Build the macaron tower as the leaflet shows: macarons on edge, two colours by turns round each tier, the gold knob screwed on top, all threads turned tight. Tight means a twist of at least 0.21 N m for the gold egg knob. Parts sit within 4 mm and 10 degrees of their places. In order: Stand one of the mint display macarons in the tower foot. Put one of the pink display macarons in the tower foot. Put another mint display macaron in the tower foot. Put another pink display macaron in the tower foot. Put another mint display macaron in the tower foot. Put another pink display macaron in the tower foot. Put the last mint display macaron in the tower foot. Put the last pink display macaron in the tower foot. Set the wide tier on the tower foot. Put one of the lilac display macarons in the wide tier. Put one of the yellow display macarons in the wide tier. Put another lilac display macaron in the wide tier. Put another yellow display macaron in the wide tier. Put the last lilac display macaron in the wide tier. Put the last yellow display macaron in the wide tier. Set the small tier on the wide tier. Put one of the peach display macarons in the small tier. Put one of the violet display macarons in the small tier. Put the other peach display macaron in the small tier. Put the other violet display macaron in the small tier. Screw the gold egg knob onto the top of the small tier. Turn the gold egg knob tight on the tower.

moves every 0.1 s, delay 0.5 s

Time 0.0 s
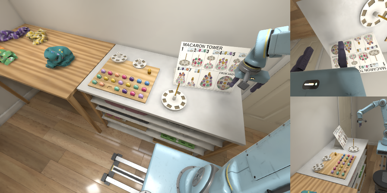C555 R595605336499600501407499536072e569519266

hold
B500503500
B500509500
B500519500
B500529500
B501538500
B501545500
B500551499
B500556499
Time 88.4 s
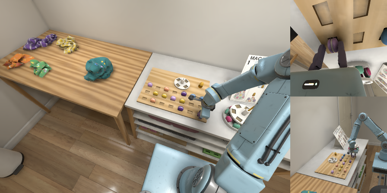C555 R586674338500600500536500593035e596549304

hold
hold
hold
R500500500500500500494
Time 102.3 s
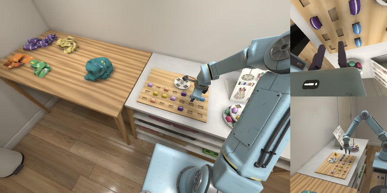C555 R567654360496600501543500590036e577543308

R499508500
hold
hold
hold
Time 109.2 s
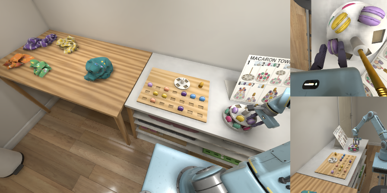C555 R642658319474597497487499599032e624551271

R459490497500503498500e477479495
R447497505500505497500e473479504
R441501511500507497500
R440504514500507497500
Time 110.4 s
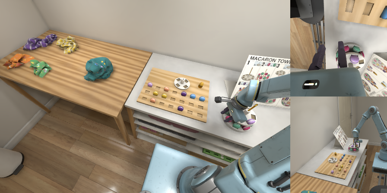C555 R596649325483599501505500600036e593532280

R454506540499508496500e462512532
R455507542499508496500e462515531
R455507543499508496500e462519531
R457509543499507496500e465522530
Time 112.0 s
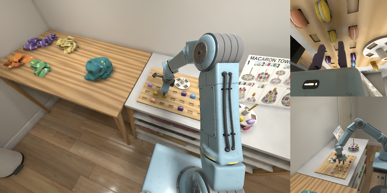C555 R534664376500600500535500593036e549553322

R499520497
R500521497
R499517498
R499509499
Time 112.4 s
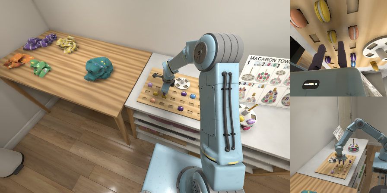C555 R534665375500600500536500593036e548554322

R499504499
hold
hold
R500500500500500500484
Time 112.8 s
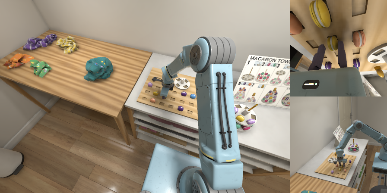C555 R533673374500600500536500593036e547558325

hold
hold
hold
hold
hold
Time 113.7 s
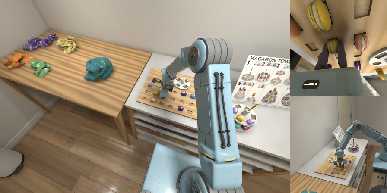C555 R533674374500600500536500593024e547559326

hold
R500490500
R503480499
R517474497500498501500
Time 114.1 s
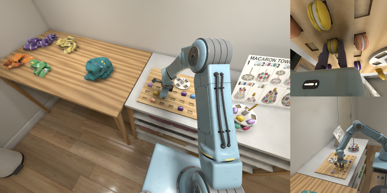C555 R533674374500600500536500593024e547559326

R534474496500495501500e531481486
R550478494500490502500e543484485
R559482493500485503500e550487484
R562486492500480503500e553492484
R564487492500477503500
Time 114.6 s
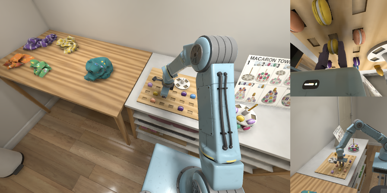C555 R536667373500600500535500594024e550554322

R564489492500476504500
R564490492500476505500
R564491492499476504500
R564491491499475504500
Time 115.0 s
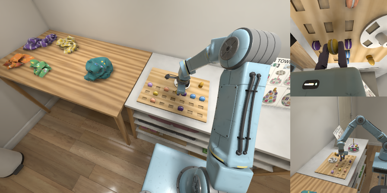C555 R560659370496600500514500599024e570548315

R563490490498475504500e543512482
R564490488498475504500
R565490486498475503500
R562491484497475503500
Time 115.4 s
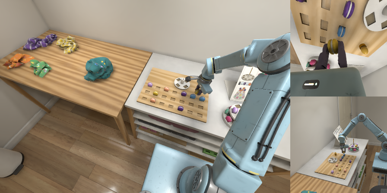C555 R589654366490599498478500597024e592549307

R561490479497475503500
R560490474497476503500
R554490466497477502500e521506481
R547491458496478502500e518500476
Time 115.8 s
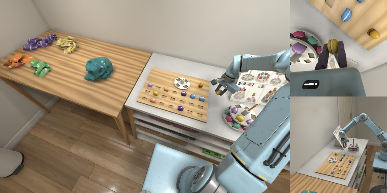C555 R617649361486599491443500582024e609554299

R536493450497482501500
R524496446498487501500
R508503457499493501500
R496509472499497500500
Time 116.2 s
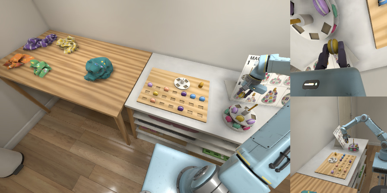C555 R643645349487597482418500557024e619558292

R491512487
R493511497
R497507501
hold
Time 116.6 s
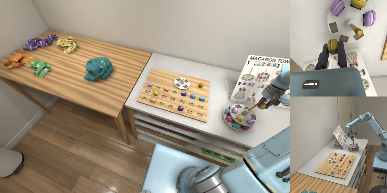C555 R653644328490597477408499539024e622553279

hold
R500500500
hold
hold
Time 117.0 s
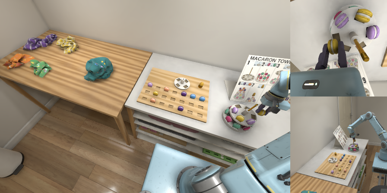C555 R651648324490596476408500538024e622553278

R500508500
R500516500501500501500
R499521500
R499520500
R499516500
R500509500500500500510e505507500
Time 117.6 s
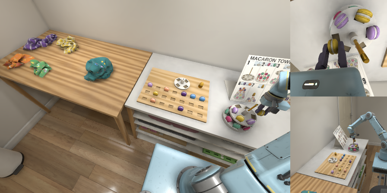C555 R651648325490597476408500538024e623553278

R500504500500500500508
R501501500
hold
hold
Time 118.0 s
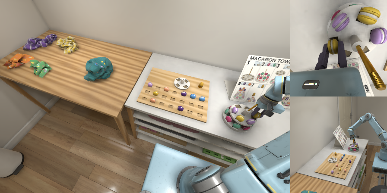C555 R650657324489597477408499538024e626557280

hold
hold
R500491500
R501480499500500500504
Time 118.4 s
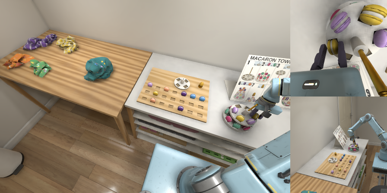C555 R650658324489597477408499538032e626558279

R504466497500499500500
R505459494500498500500
R492462489500496499500
R474472485501494500500
R456486485502490500500e476471482
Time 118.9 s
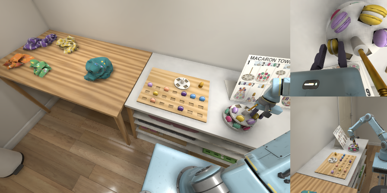C555 R650656324489597477408499538032e625556278

R444497486502486500500e475473486
R438504494502483500500e475479495
R439507505503482500500e477485504
R440508514503481500500e480491512
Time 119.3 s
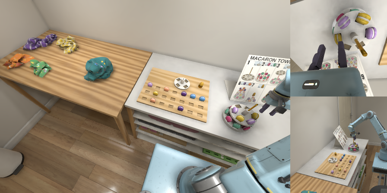C555 R648640321491597477406500534036e617545273

R441508521503480500500e483496517
R443508526503480501500e486501523
R444508530503480501500e487504527
R445508533504480501500e488507530
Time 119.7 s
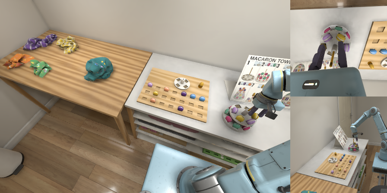C555 R624639317497598479401499512036e606535270

R446508535504480501500
R448508536503480502500
R448509538503480502500
R448509538503480502500
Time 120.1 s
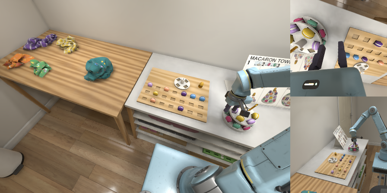C555 R598643327503599483402499482036e599535280

R448508538503480502500e483520536
R449508538503480502500e483522535
R449508538503481502500e480523535
R447508539503480503500
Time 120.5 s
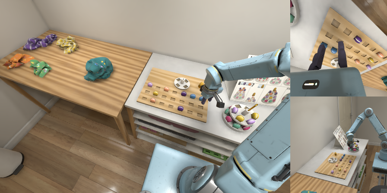C555 R575646343505599489412499453036e593540295

R448509538502481503500
R449510538502482502500
R448511539502484502500
R449511537502488502500e466533528
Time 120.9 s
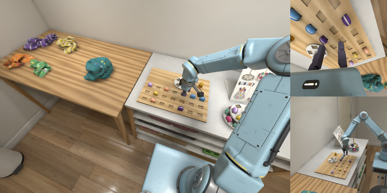C555 R552650360505600495430500428036e585550312

R453512534501491502500e466534525
R461514529501495501500e467531520
R470516523501498500500e472527515
R483515513
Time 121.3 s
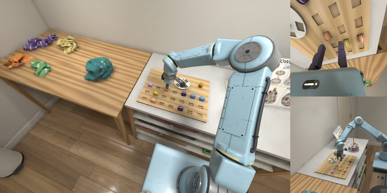C555 R529654377502600498453500412036e571562326

R494512505
R500506501
hold
hold
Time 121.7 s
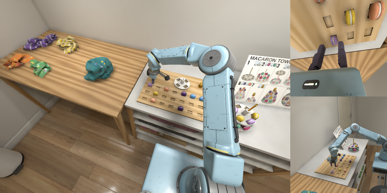C555 R510660391500600499464499407036e557576335

hold
hold
R501506500
R502513499
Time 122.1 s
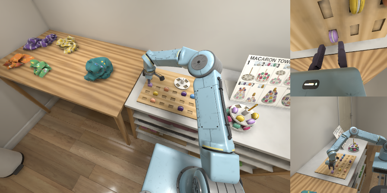C555 R507664393500600500464500407036e555579337

R502519500
R501520501
R500516501
R501509501
R501504500
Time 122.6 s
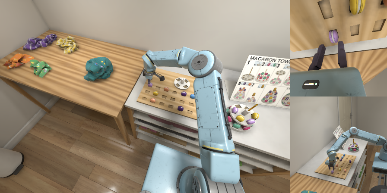C555 R508666393500600500464500407036e556580337

hold
R500500500
R500499500500500500484
R500500501
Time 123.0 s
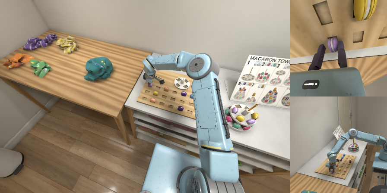C555 R508673393500600500464500407036e555584339

hold
hold
hold
hold
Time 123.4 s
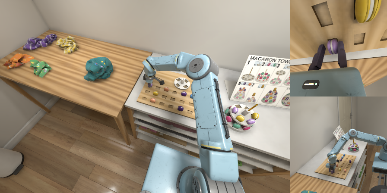C555 R508674393500600500464500407036e555584339

R500500500500500500494
hold
hold
hold
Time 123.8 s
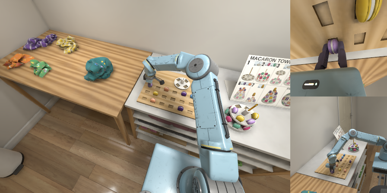C555 R508674394500600500464500407024e555585339

hold
R500492500
R502482499
R513475494500501500500
R527474489
R543477484499503499500e536472484
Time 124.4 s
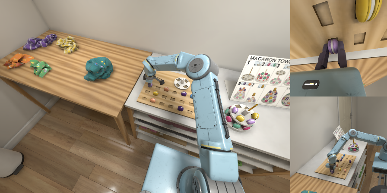C555 R508674394500600500464500407024e555584339

R553482479498505498500e541474481
R558486477498506498500
R558489476498507497500
R558491477498507496500
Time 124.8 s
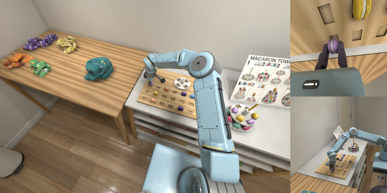C555 R512666392500600500463500407024e561576335

R559491477498507496500e532480475
R559491476498508497500e532482475
R559491476498508497500e528483474
R558491476497508497500e525484473
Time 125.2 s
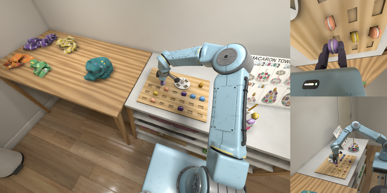C555 R535658383503600499456500410024e577564326

R557492477497508497500e523487474
R559491477498508497500e522487473
R559491476498507497500e521489474
R559491476497508496500e519491475
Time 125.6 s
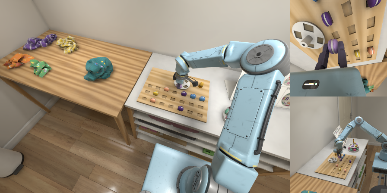C555 R561654372508600495446500416024e591556314

R558492476497508497500
R558492476497508497500
R558491476497507497500
R558491477497507497500
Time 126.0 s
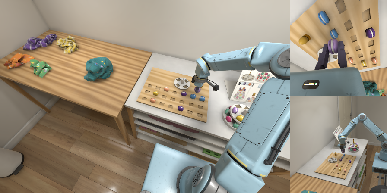C555 R586650361511599491436500423024e600550302

R558493477498507498500e518501480
R557495477498506498500e519504481
R555497478498504498500e518505484
R546501481
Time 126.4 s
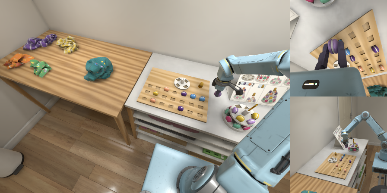C555 R612647350514598485428500431024e607547292

R535506486
R520510492
R507511498
R501507500
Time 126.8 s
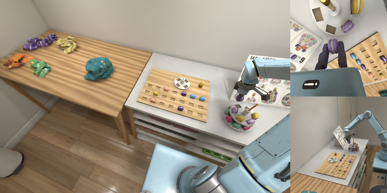C555 R637644340515597480421500438024e615548284

hold
hold
hold
hold
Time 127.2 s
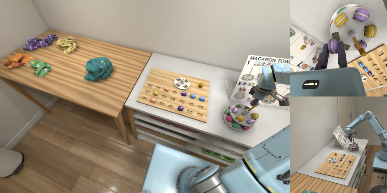C555 R650647335515597480421500439024e619552282

R500508499
R499516499
R499520499
R500519500
R500514500
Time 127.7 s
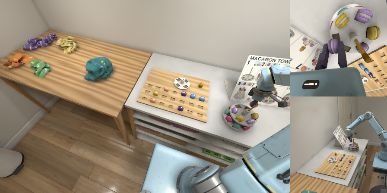C555 R650648335516597480421500439024e619552282

R500509500500500500510
R499504500500500500508
hold
R500500500
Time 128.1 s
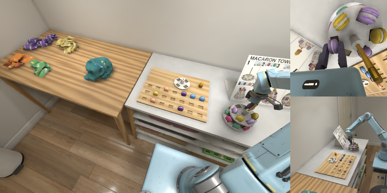C555 R650656334516597479421500439024e622555284

hold
hold
hold
R500491500
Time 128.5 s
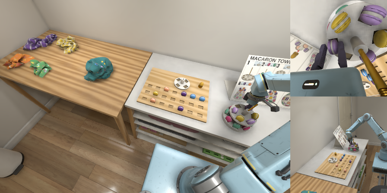C555 R649658334516597479421500439032e622557285

R500481501500500500504
R501470505
R500464511e491488495
R486466517501498501500
R469475519501497501500
R453487520501495501500
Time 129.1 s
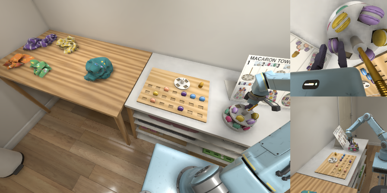C555 R649654334516597479421500439033e621555284

R444497518502494502500
R440504516503493503500e485493509
R440507515503492503500e487496510
R441509514503492503500e486498513
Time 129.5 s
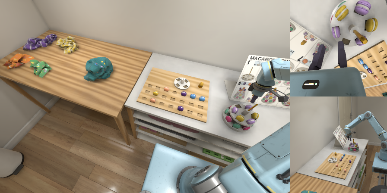C555 R643640341515597481422500437036e615549284

R440509514503492503500e485500515
R439509514502492504500e485501518
R440509514502492504500e485503520
R440510514503492503500e484505521
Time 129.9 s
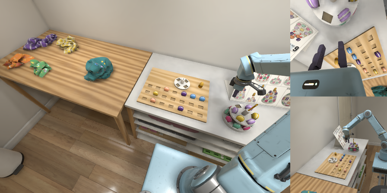C555 R618641349514598486430500429036e607545288

R440510514503492503500
R439509514502492504500
R439509514502492504500
R439509514502492504500
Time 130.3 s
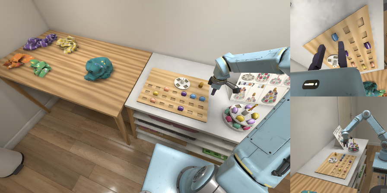C555 R591645355511599491439499421036e601546296

R439509514502492504500e477514526
R439510514502492503500e476516526
R441511513502492503500
R442512513501494503500
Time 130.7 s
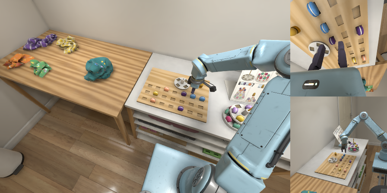C555 R565649361507600496449500414036e592549306

R446514512501496502500
R456516510
R467516507
R482515504
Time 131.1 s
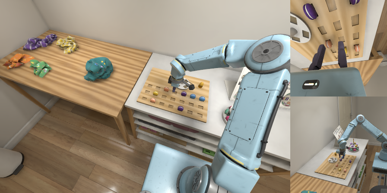C555 R538654368502600499460500408036e581555318

R494512501
R500507500
R499502500500499501500
hold
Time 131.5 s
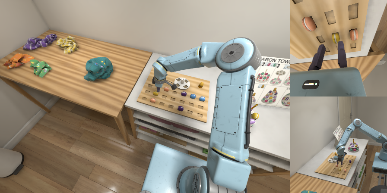C555 R518660372500600500464500407036e568563327

R500500500500500500500
R501500500
hold
hold
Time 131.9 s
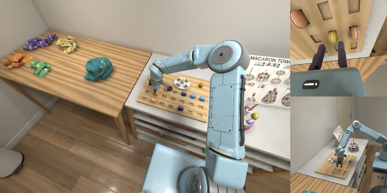C555 R516664373500600500464500407036e566565329

hold
R500506501e502506503
R501513501
R501519502
R501520501500501500500
R501517501
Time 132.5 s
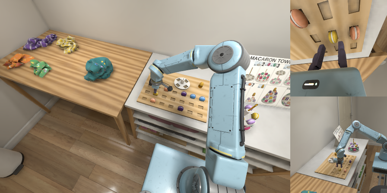C555 R517664373500600500464500407036e566565329

R501511501
hold
hold
R500500500500500500484
